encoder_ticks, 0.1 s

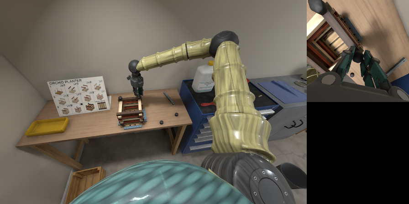R joints 110 43 56 101 101 68 -147, 761 -232 195, 0 0 -100, 30 -95 0, 26. Torso joints 792. Base. Head -27 46. Camera 122 -38 781, 62 -32 -72, -45 -89 0
3303,2542,2682,3197,3203,2822,379,26,792,0,0,2048,1740,2572

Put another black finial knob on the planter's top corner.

3300,2543,2680,3199,3199,2819,381,0,792,0,0,2048,1741,2572
